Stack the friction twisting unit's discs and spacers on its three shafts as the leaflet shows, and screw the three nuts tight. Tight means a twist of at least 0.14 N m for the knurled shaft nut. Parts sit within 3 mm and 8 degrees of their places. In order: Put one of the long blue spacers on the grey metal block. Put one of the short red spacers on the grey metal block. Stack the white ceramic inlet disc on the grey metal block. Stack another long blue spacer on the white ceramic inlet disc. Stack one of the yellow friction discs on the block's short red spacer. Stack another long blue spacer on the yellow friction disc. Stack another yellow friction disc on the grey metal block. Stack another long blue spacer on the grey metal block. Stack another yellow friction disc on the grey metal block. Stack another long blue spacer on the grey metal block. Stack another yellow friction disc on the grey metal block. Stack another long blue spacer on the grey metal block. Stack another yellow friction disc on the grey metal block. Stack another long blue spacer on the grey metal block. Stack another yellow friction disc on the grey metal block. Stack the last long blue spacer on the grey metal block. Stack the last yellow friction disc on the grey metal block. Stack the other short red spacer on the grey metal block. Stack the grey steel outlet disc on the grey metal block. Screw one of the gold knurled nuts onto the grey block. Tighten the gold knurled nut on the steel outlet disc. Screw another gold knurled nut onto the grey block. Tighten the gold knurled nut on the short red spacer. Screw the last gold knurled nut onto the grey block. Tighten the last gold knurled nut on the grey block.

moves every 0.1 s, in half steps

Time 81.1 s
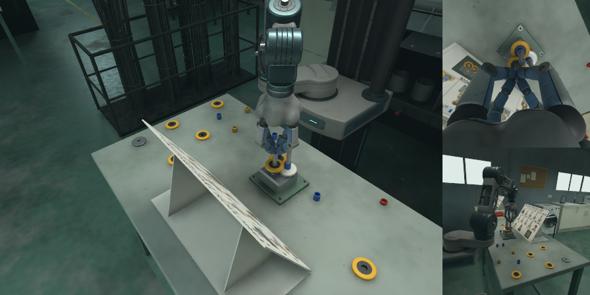C541 R529626396500600500560500420011t500485656i516500655m500515655r485500656e537542466

R500550500
R500544502
R500534500
R500518500
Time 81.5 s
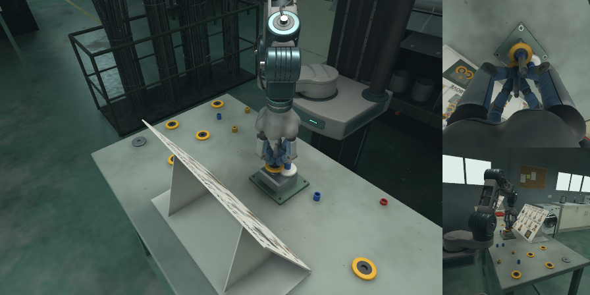C541 R529635396500600500560500420011t500485656i516500655m500515655r485500656e536545463

hold
hold
Rt500512493i481500489m500481489r518500489
R500498500t500504498i493500497m500493497r506500497
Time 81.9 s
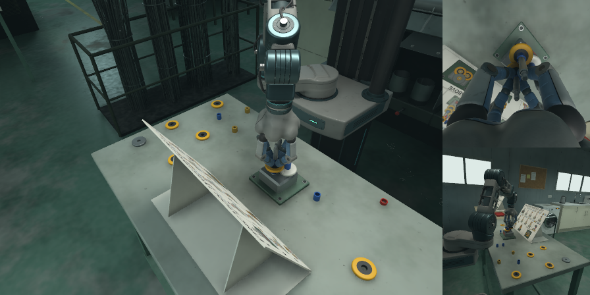C541 R529636396500600500560500420012t500485656i516500655m500515656r485500656e536545463

R500496500t500499500i501500500m500501500r499500500
R500488500t500497500i503500500m500503500r497500500
R500462500t500495500i505500500m500505500r496500500
R500434500t500481500i519500500m500518500r481500500
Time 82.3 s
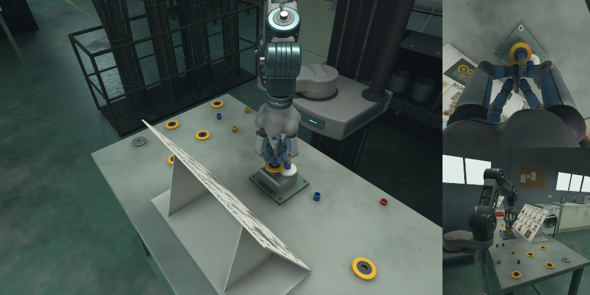C541 R529632396500600500560500420019t500481656i519500656m500519656r482500656e536544465

R502410498t500476501i524500501m500524501r475500501
R507402489i519500501m500520501
R526426459502510500500t500491501
R548464428502520500500
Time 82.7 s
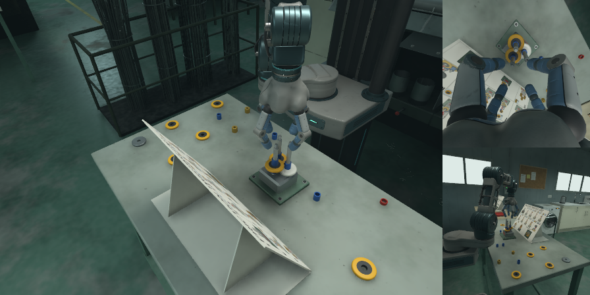C541 R531614393500600499558499418065t500458657i542500657m500541657r458500657e537542465

R560504409502526500500
R562528406500528500500
R560540409500528500500
R560546411500528500500
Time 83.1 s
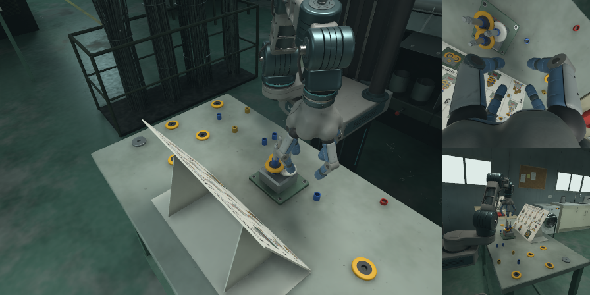C541 R545619372500600501539501408067t500457658i543500657m500543657r457500657e542547446

R560552411498530500500
R559556413498530500500e533546416
R557558415498528500500e533552420
R555562417498528500500
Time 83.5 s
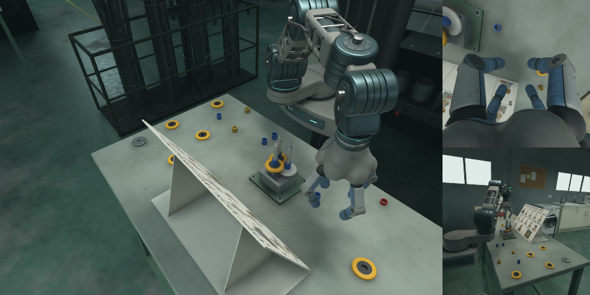C541 R557630354500600501518501402067t500457658i543500657m500543657r457500657e549557427

R553564419498530500500
R551568422498530500500
R548572426498526500500
R545576433498522500500
